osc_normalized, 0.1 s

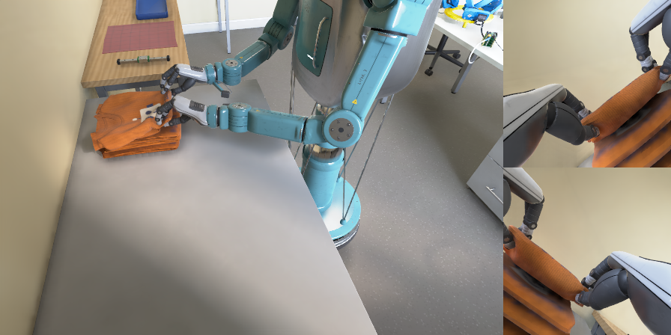R 570 -75 99, 82 6 -57, 57 -2 82, 1, tips 15 36 125, 22 53 127, 5 52 126. L 589 77 99, 79 -24 -57, -56 12 -82, 3, tips 15 -34 125, 21 -52 126, 4 -52 126. Base. Camera 525 844 652, -18 -68 -72, -97 25 0

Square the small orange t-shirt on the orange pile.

[-0.009, -0.001, -0.009, 0.007, 0.000, -0.007, 1.00, 0.000, 0.000, 0.000, 0.000, 0.000, 0.000, 0.000, 0.000, 0.000, -0.003, 0.001, -0.011, -0.004, -0.012, -0.009, 1.00, 0.000, 0.000, 0.000, 0.000, 0.000, 0.000, 0.000, 0.000, 0.000, 0.000, 0.000, 0.000]
